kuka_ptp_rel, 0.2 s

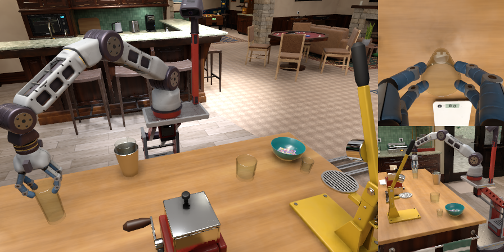R joints 45 53 63 0 63 -135, 716 -509 142, 0 0 -100, 0 100 0, 46, tips 18 -32 146, 18 31 146, -18 32 146, -18 -31 146. Torso joints 535. Base. Camera 1404 -209 673, -85 24 -48, 28 96 -2

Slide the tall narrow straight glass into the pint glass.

PTP_REL {A1 0.01, A2 -0.09, A3 -0.06, A4 0.00, A5 0.14, A6 -0.01}
GRIP(31.3)
SET_index({index_x 0.0, index_y -1.8, index_z -0.5})
SET_middle({middle_x 0.0, middle_y -1.4, middle_z -0.1})
SET_ring({ring_x 0.0, ring_y 1.8, ring_z -0.5})
